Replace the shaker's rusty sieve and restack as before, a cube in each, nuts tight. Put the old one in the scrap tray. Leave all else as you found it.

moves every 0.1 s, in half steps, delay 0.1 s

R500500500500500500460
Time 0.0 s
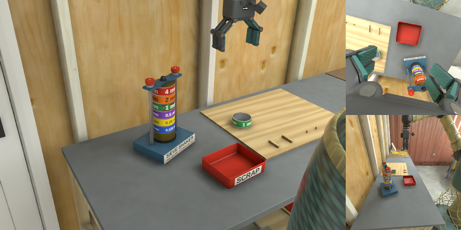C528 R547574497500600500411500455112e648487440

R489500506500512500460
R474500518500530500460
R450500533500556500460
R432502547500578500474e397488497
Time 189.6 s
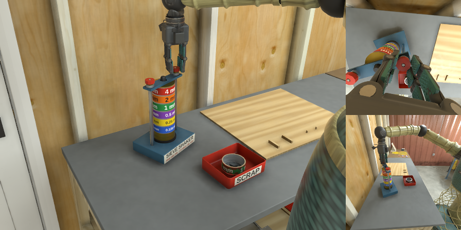C528 R502601530500600500597500523029e609533477

R499498498500606500500
R499498498500604500500e488474486
R499498498502604499500
R499498498502606499500e486472482
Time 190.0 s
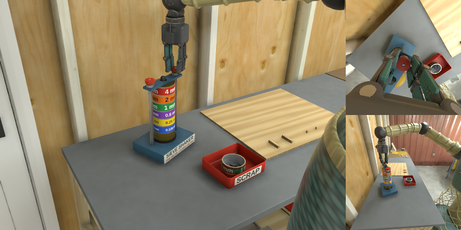C528 R502601530499600499586500448029e607528474

R499498498502606499500
R499498498502604499500
R499498498502602499500e483472480
R499498498502604499500
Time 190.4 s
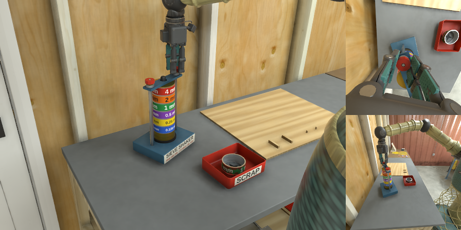C528 R502602530499600500523500403029e604522470

R499498498502604499500
R499498498502604499500e476472476
R499498498502604499500
R499496498502606499500
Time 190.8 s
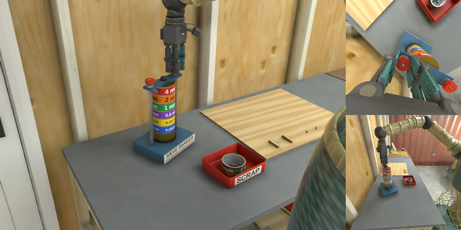C528 R502602530500600500448500415029e599516465

R499496498502600499500
R499496498502574499500e479482482
R499496498500548500500
R500496500500536500500
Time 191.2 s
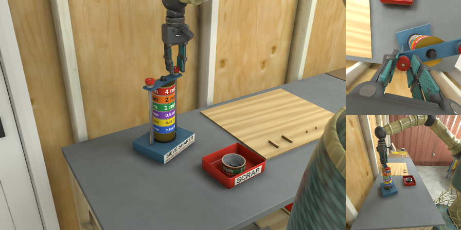C528 R502602530500600500405500469029e594511460

R499496498500534500500
R499496498500534500500
R499496498500534500500
R499496498500534500500
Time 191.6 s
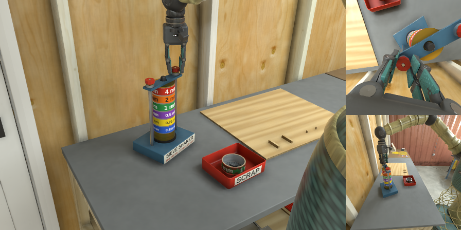C528 R502602530500600500400500495029e591509458

R499496498500534500500
R499496498500534500500
R499496498500532500500e489496492
R499496498499534498500
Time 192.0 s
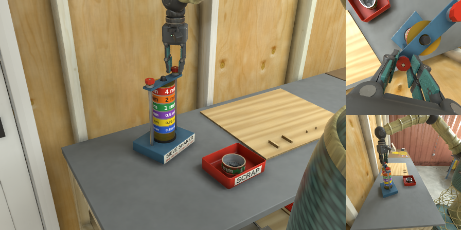C528 R502602530500600500402500521029e588507455

R499496498499534498500
R499496498500534500500
R499496498499534498500
R499496498499526498500
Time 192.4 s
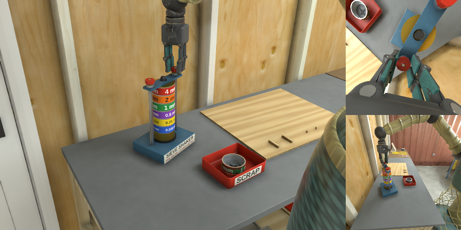C528 R502602530500600500411500545029e586506453

R499496498500518500500
R499500498500496500500
R499500498500490500500
hold
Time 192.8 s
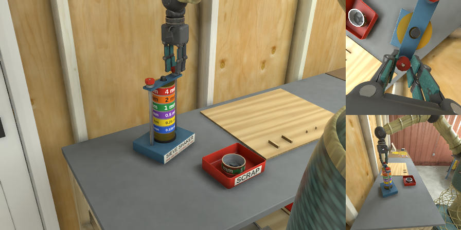C528 R502602530500600500416500554029e584506452

hold
hold
R500498500500498500531
hold
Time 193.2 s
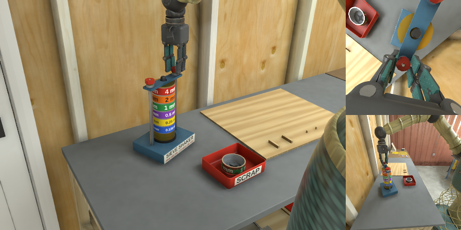C528 R502602530500600500415500552029e585506452

R500496500
R499494498500498500500
R499478498
R501460497
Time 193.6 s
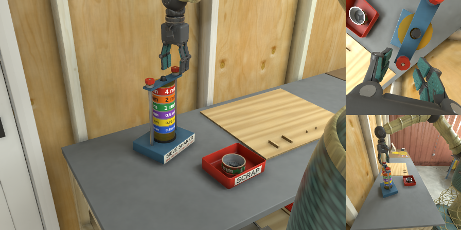C528 R502601530500600500414500551060e585505452

R505432493
R510414485e520466478
R523416470e533456472
R531432456e540448463
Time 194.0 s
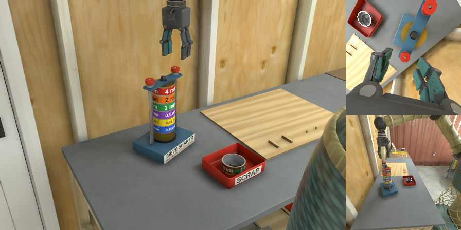C528 R503585528499600500414499551060e587500448

R531456459e535456468
R521474471e525472478
R510490485
hold
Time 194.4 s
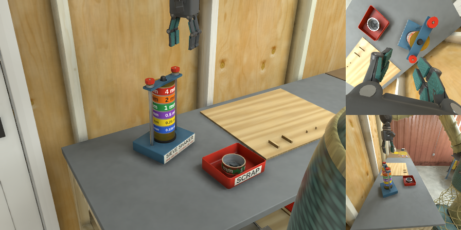C528 R509577520499600500414499551060e595491441

hold
hold
hold
hold
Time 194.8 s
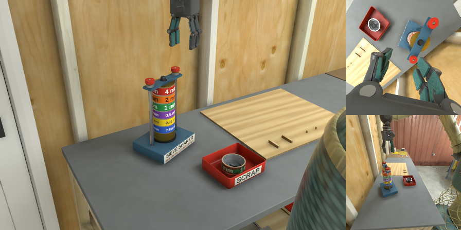C528 R509577520500600500414500551060e595490441

hold
hold
hold
hold
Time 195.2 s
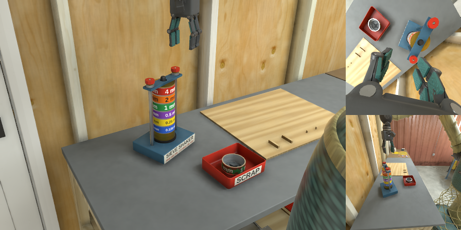C528 R509577520500600500414500551060e595491441

done
